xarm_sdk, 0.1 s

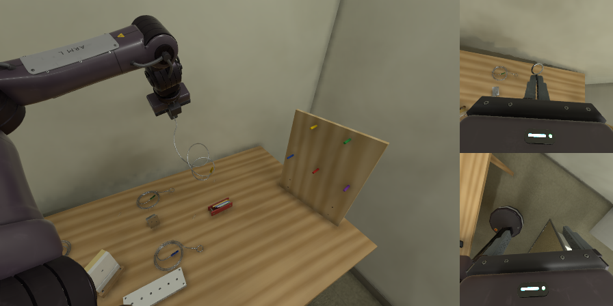R 343 -521 1259, 0 0 -100, 0 -100 0, 110. L 562 487 1175, 43 43 -79, 84 -51 18, 3. Base. Head 28 37. Camera 132 41 1461, 70 37 -61, 47 -88 0
right.set_servo_cartesian([343.1, -521.1, 1258.6, -180.0, 0.1, 0.0])
right.set_gripper_position(850)
left.set_servo_cartesian([561.7, 487.4, 1175.0, 167.2, -35.5, 66.4])
left.set_gripper_position(25)
base.move(0.0, 0.0, 0.0)
head.move(28.0, 37.1)

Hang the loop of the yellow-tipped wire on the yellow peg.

right.set_servo_cartesian([342.6, -520.9, 1258.8, -179.9, 0.0, 0.0])
left.set_servo_cartesian([561.3, 487.6, 1175.1, 167.1, -35.5, 66.4])
left.set_gripper_position(2)
